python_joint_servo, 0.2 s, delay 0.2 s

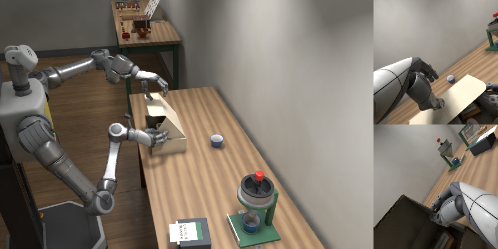R joints 24 22 -43 122 -41 -92 150, 630 -164 928, 94 28 -18, 27 -96 -9, 1, tips 17 40 134, 25 57 136, 7 58 136, -11 57 131. L joints 84 45 -63 122 43 -74 79, 639 -42 1072, 28 -23 -93, -87 34 -35, 55, tips 13 -16 134, 25 -87 136, 7 -87 135, -12 -88 132. Torso joints 602. Base. Camera 220 -1410 1832, 33 77 -55, 92 -38 1
right.servo_j([0.421, 0.385, -0.750, 2.124, -0.710, -1.602, 2.613])
right.gripper.move(0.001)
right.move_thumb(0.017, 0.040, 0.134)
right.move_index(0.025, 0.057, 0.136)
right.move_middle(0.007, 0.058, 0.136)
right.move_ring(-0.011, 0.057, 0.131)
left.servo_j([1.464, 0.777, -1.095, 2.121, 0.753, -1.293, 1.375])
left.gripper.move(0.055)
left.move_thumb(0.013, -0.016, 0.134)
left.move_index(0.025, -0.087, 0.136)
left.move_middle(0.007, -0.087, 0.135)
left.move_ring(-0.012, -0.088, 0.132)
torso.move(0.602)
base.move(0.000, 0.000, 0.000)

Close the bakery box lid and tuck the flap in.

right.servo_j([0.421, 0.387, -0.750, 2.127, -0.699, -1.598, 2.609])
right.move_thumb(0.014, 0.052, 0.130)
right.move_index(0.024, 0.049, 0.133)
right.move_middle(0.006, 0.050, 0.131)
left.servo_j([1.548, 0.690, -1.148, 2.061, 0.802, -1.321, 1.291])
left.move_thumb(0.012, -0.015, 0.134)
left.move_middle(0.007, -0.086, 0.135)
